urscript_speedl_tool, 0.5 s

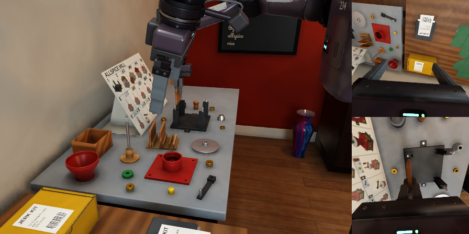R 9 402 1218, 0 100 0, 97 0 -23, 7. L -19 156 488, -19 95 24, -23 19 -95, 110. Base. Camera 553, 0 40 92, 100 1 0

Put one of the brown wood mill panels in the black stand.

speedl(in_tool([-0.001, 0.002, 0.015, 0.00, 0.00, 0.00]), a=5) # right
rq_move(254) # right
speedl(in_tool([0.000, 0.000, 0.000, 0.00, 0.00, 0.00]), a=5) # left
rq_move(0) # left
set_base([0.000, 0.000, 0.000])
